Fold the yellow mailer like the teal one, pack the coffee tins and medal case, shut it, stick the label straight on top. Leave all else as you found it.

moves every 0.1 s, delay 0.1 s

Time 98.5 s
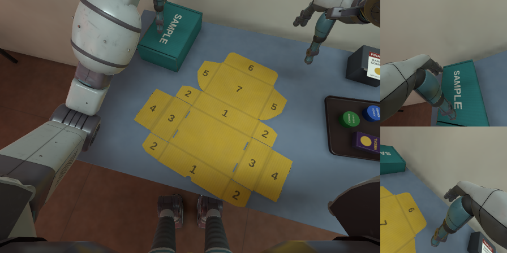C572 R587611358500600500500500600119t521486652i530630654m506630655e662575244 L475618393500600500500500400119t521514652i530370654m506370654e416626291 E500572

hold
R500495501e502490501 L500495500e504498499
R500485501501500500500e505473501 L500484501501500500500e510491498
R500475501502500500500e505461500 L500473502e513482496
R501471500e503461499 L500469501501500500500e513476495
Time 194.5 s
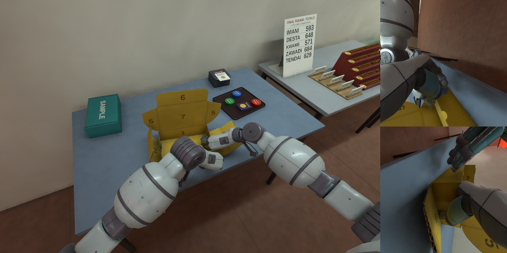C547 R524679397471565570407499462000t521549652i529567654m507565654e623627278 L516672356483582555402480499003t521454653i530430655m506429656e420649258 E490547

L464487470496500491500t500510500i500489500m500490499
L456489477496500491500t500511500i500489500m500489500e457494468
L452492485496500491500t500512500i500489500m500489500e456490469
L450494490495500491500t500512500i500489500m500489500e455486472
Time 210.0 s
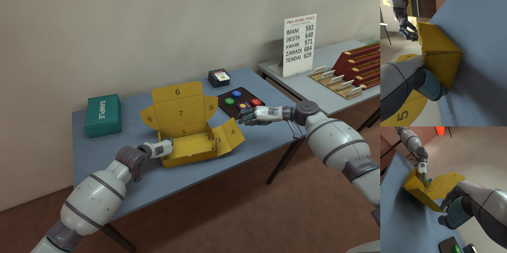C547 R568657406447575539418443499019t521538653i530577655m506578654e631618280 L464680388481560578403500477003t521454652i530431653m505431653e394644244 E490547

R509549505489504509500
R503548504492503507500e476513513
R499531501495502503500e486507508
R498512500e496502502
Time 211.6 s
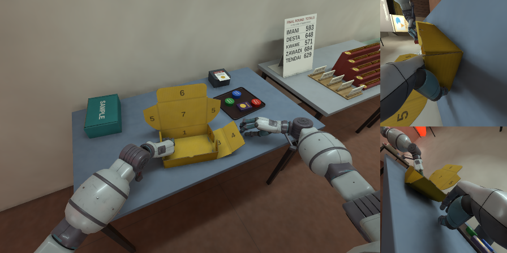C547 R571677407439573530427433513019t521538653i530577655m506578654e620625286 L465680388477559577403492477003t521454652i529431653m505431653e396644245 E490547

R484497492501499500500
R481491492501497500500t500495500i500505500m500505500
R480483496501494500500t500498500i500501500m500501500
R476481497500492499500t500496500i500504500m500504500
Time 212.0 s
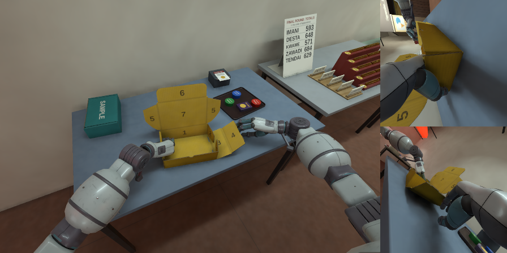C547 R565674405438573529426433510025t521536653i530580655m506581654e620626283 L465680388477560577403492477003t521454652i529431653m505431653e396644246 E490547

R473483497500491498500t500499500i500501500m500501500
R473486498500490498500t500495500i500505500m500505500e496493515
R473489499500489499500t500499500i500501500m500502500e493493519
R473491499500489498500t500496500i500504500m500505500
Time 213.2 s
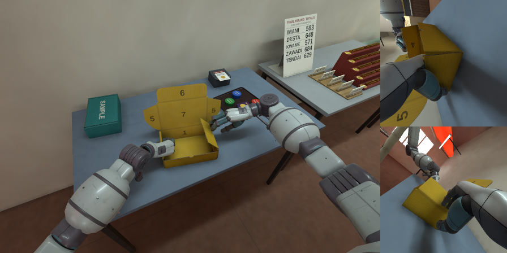C547 R535664401440580505421443477051t521523653i530595654m506594654e609620302 L465680388477560577403492477003t520454652i529431653m505431653e397644245 E490547

R499500501
R498500501t500498500i500504500m500502500
R491500501503499499500i500503500
R483500501506497498500t500497500m500502500e497499503
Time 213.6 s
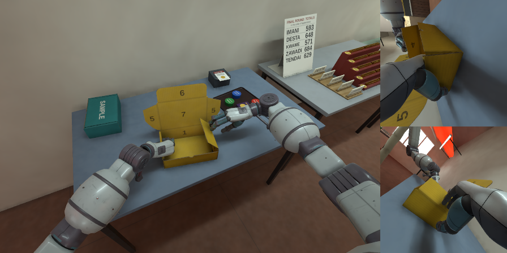C547 R534663401440580505422443476056t521521653i530599654m506596654e609620302 L465680388477560577403492477003t520454652i529431653m505431653e396644245 E490547

R480501499506498497500e499500501
R481502498506500496500t500497500i500503500m500502500
R484505496506501495500 Lt496468486m502510495
R485504497506502495500m500502500
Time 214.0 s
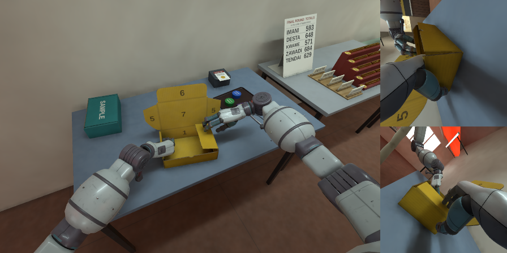C547 R526664400444582511419449470061t521518653i530602654m506598654e609620302 L465680388477560577403492477003t520454652i529431653m505431653e396644245 E490547

R487504497505502495500i500500501
R488505497505502494500i500498501
R489509497508504491500i500497501
R489513496510505488500t500502500i500499500m500498500
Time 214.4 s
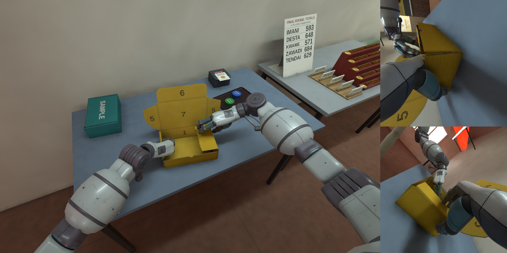C547 R521666399452586520414459469063t521517653i530602655m506599654e610621300 L465680388477560577403492477003t520454652i529431653m507431653e396644245 E490547

R492513497512506487500t500505500i500501500m500495500
R495511498513506488500
R498510500513506489500t500499500m500495500e515496490
R498511500513507489500m500495500
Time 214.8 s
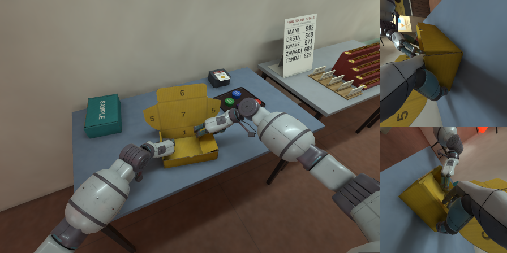C547 R519671399471587539406482472059t521520653i529603655m506595654e616621295 L465680388477560577403492477003t520454652i529431653m507431653e396644245 E490547

R499509501513507490500m500495500
R499507501512506492500t501500500i500501500m501500500
R501506501511504497500t501507500i500497500m501500500
R502506501510501501500
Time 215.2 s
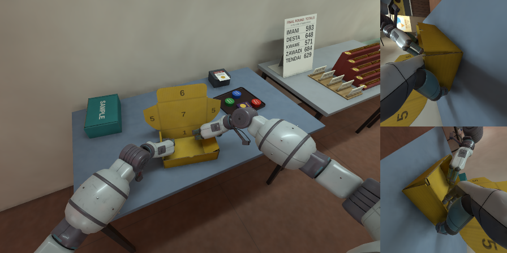C547 R519674400488581557402499479060t521518653i529603655m506592655e620620291 L465680388477560577403492477003t520454652i529431653m507431653e396644245 E490547

R503506500510500502500i500496499m500498499
R503505500510500502500t500506499i500495499m499495499
R503505501510500502500t500506499i500495499m499493499
R504505501510500502500t500507499i500494500m500492499
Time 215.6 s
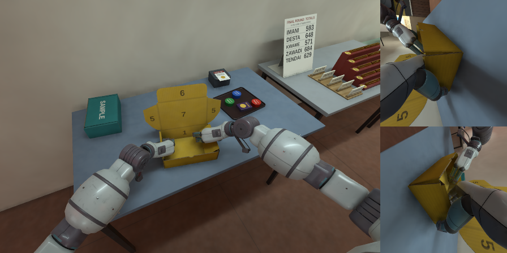C547 R520675400486571568402500480052t522524653i529600654m506594655e623623285 L465680388477560577403492477003t520454652i529431653m507431653e396644245 E490547

R504505501510500502500i500494500
R504503502509500502500t501507499i500493500m500490498
R506502502506501501500t501507499i500493499
R507501503503501501500t501507499i500492499m500490497
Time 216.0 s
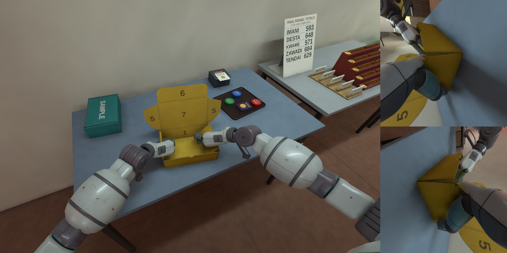C547 R521676400484561577402500479047t521528652i530598655m506593655e624625280 L465680388477560577403492477003t520454652i529431653m507431653e396644245 E490547

R509501505t501507499m500489497
R509501504t501508499i499490499m501489497
Ri498489499
R504500502t500509499i499488499m500494500
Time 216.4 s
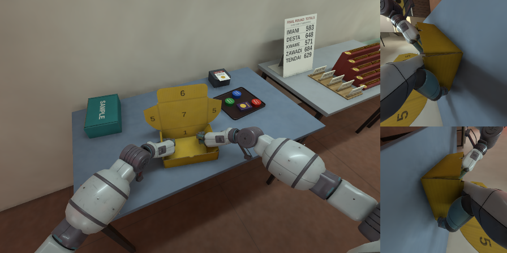C547 R523676401484560579402500480032t523536651i530594654m506583653e626624278 L466680388477559577403492477003t520454652i529431653m507431653e397645245 E490547

R502502501t500509498i500490499m500495500
Rt500510498i500489498m500494499
Rt501511497i500488498m500492498
Rt501512497i500487498m500492498
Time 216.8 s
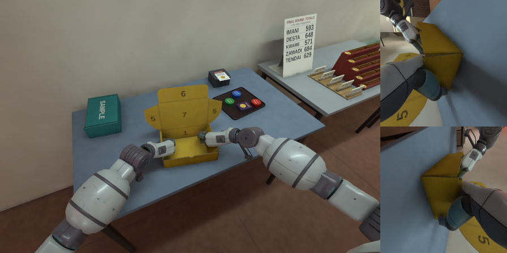C547 R524676401484560579402500480025t522540651i530589654m506581654e626624278 L466680388477559577403492477003t520454652i529431653m507431653e397645245 E490547

Rt502513497m500492498
Rt502514496i500488498m500492498
Rt502516495i500487497m500491497
Rt502517495i500487497m500490497
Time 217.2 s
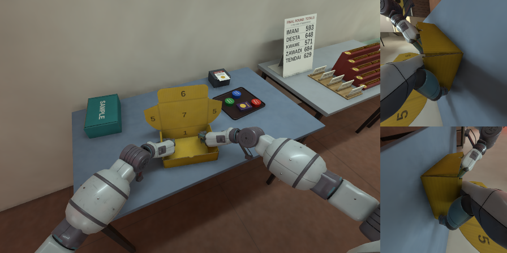C547 R524676401484560578402500480020t522542651i530586654m506578654e626624278 L465680388477559577403492477003t520454652i529431653m507431653e397645245 E490547

Rt503518495i500487497m501490497
Rt503518494i499487497m501490497
Rt503520493i499486496m501489496
Rt503521493m500488496
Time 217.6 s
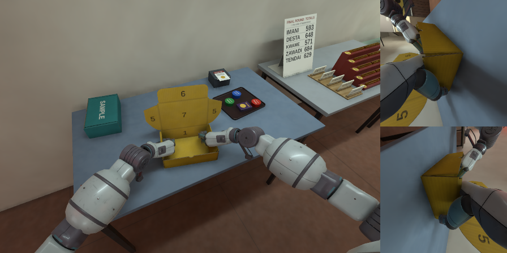C547 R524676401484560578402500480016t522543651i530583654m506577654e626624278 L465680388477559577403492477003t520454652i529431653m507431653e397645245 E490547

Rt504522492i500486496
Rt504523491m500488495
Rt504524491i500486496m501487495
Rt504525491i500486496m501487495
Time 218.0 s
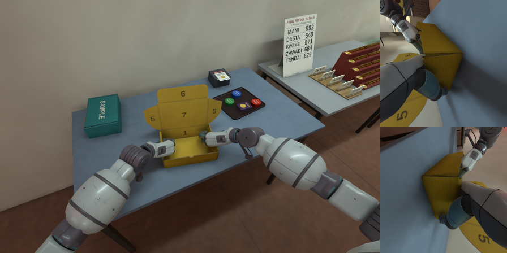C547 R524676401484560578402500480014t521544651i530581653m505575654e626624278 L465680388477559577403492477003t520454652i529431653m507431653e397645245 E490547

Rt505526490i500485496m501486494
hold
Rt505527489i500485495m501485493
hold
